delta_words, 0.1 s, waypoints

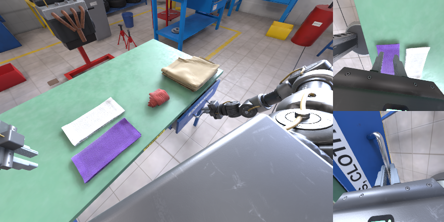R 253 694 509, -53 70 48, 52 71 -47, 12. L -376 364 97, 0 100 0, -50 0 87, 28. Base. Head -30 54. Camera 1365, 0 81 59, 100 0 0

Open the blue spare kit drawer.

R right 27 near 24 tipnear 1 close 12 L right 1 near 1 tipaway 0 B500500500 E501500
